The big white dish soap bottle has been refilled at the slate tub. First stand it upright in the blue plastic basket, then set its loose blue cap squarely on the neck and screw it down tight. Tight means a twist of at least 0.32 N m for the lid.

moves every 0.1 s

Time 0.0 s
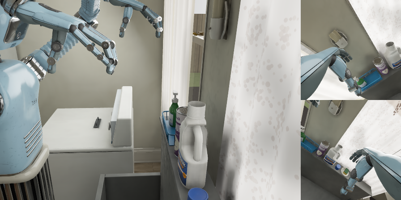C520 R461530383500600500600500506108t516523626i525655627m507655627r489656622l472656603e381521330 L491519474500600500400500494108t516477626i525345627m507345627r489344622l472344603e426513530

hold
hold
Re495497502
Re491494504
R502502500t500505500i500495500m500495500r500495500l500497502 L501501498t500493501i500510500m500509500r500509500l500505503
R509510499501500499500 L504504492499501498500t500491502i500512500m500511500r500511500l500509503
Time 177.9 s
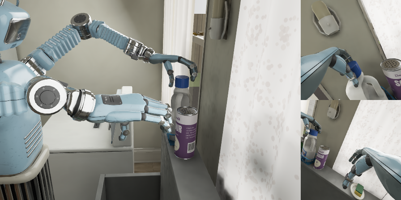C520 R496569380516593532594476523086t517538627i525641627m506641628r489641622l472644606e386535323 L533566483528593476405531509074t516456628i525367628m506366628r488366622l472363606e423517537

Lt500498500m500501500
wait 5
L499500499
hold
hold
L500500500t500496500i500504500m500504500r500505500l501504500
Lm500505500
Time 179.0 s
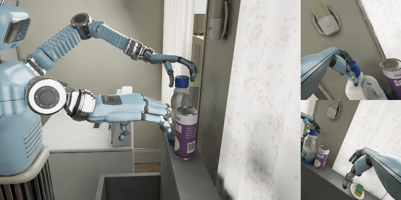C520 R495569380516593532594476523086t517538627i525641627m506641628r489641622l472644606e386535323 L533566482528593476405531509070t516454628i524368628m506368628r488367622l472364607e423517537

Lt500496500i500504500m500505500r500505500l500504500
Lt500501500i500504500m500505500r500505500l500504500
Li500504500m500505500r500505500l500504500
Li500505500m500505500r500505500l500504500
Li500505500m500499500r500505500l500504500
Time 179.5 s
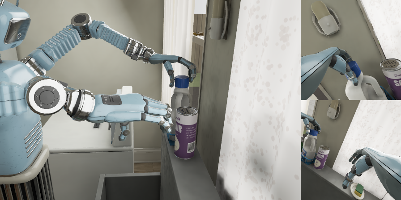C520 R495569380516593532594476523086t517538627i525641627m506641628r489641622l472644606e386535323 L533566482528593476405531509062t516454628i524374628m506375628r488376622l472371606e423517537

Li500505500r500505500l500504500
Lt500494501i500502500m500502500r500503500l500504500
Lt500488501i500506500m500506499
Lt501482500i499510499m500508499
Li499511499
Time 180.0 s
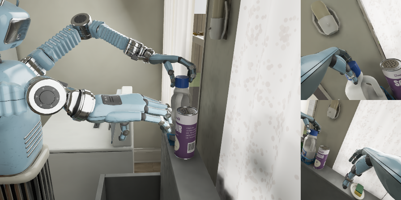C520 R495569380516593532594476523086t517538627i525641627m506641628r489641622l472644606e386535323 L533566482528593476405531509056t516448629i525376628m506375628r489380622l472376606e423517537

Lt501486499i499513499m500508499r500501500l500502500
Lm500509499
hold
Lr500501500
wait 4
L499499501
hold
hold
Lt500489500i499510499m500507499
Lt500496500i500504500m500503500
Lt500501500i500499500m500499500r500499500l500499500
Lt500503500i500497500m500497500r500497500l500497500
Lt500505500i500495500m500495500r500494500l500494500
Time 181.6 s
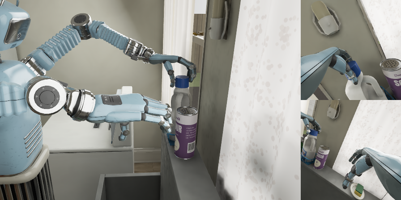C520 R495569380516593532594476523086t517538627i525641627m506641628r489641622l472644606e386535323 L533566482528593476405531509061t516451628i525373628m506373628r489379622l472376607e423517537

Lt500507500i500492500m500492500r500486500l500489500
Lt500507499m500494500
Lt500502499i500497499l501494500
Lm500500499l500496500
Lr500499500
Lt500499500
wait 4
L500500500
hold
